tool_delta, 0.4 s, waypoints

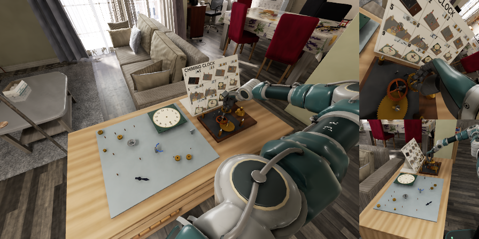R 271 542 591, 1 100 -1, -14 1 99, 4, tips 15 37 124, 24 56 125, 6 55 125, -10 42 56, -22 41 52. Base. Head -49 47. Camera 648, 0 73 68, 100 0 0

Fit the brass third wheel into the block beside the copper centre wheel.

R502500501498501500496t501507498i499496499m500496498r500499500l500500500 E501500
